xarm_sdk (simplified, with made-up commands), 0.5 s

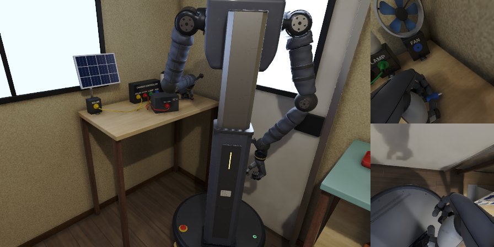R 101 -151 513, -19 60 -78, 22 -74 -63, 10, tips 17 29 106, 17 65 108, 7 43 74, -10 41 66, -22 39 59. L 582 243 794, 23 -26 -94, -74 -67 0, 0, tips 18 -35 105, 19 -57 106, 6 -44 72, -10 -40 64, -21 -39 58. Base. Camera -1041 112 1319, 91 9 -40, 11 -99 3
right.set_servo_cartesian([100.7, -150.8, 512.9, -140.8, 0.4, 16.8])
right.set_gripper_position(89)
right.move_thumb(16.9, 29.3, 105.8)
right.move_index(17.4, 65.2, 108.0)
right.move_middle(6.6, 43.4, 74.0)
right.move_ring(-10.0, 40.7, 66.1)
right.move_little(-21.6, 38.6, 59.3)
left.set_servo_cartesian([581.8, 242.5, 794.3, -180.0, -20.2, -48.1])
left.set_gripper_position(3)
left.move_thumb(18.4, -34.7, 104.5)
left.move_index(18.8, -56.5, 106.0)
left.move_middle(6.4, -43.5, 72.3)
left.move_ring(-10.0, -40.3, 64.5)
left.move_little(-21.4, -38.9, 58.3)
base.move(0.0, 0.0, 0.0)

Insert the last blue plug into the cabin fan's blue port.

right.set_servo_cartesian([100.7, -150.9, 513.1, -140.8, 0.4, 16.8])
right.set_gripper_position(95)
right.move_thumb(16.3, 29.2, 106.1)
right.move_index(17.3, 65.6, 107.2)
right.move_middle(6.6, 43.5, 74.2)
right.move_ring(-10.1, 40.9, 65.6)
right.move_little(-20.9, 38.5, 59.3)
left.set_servo_cartesian([570.2, 245.0, 823.1, -185.7, -26.5, -34.9])
left.set_gripper_position(0)
left.move_thumb(20.3, -51.2, 96.0)
left.move_index(22.6, -40.9, 96.8)
left.move_middle(6.5, -43.5, 66.5)
left.move_ring(-9.9, -40.1, 58.7)
left.move_little(-20.2, -39.9, 54.1)
